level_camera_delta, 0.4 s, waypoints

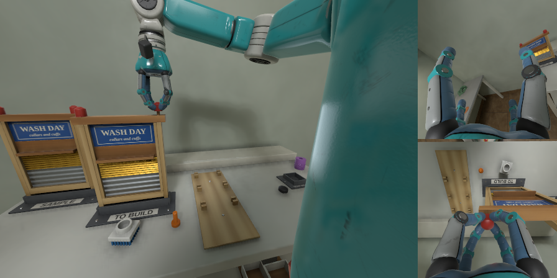R -135 17 379, -1 100 -1, -84 0 55, 14, tips 0 -14 121, 14 0 121, 0 14 121, -14 0 121. L -455 -212 -194, -55 8 83, 83 -8 56, 126, tips 0 73 123, 73 0 123, 0 -73 123, -73 0 123. Base. Head -54 16. Camera 321, 0 28 96, 100 0 0

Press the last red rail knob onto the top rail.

R500505500500500500486t500525482i466500471m500465471r534500470 L500500500 B500500500 E500500
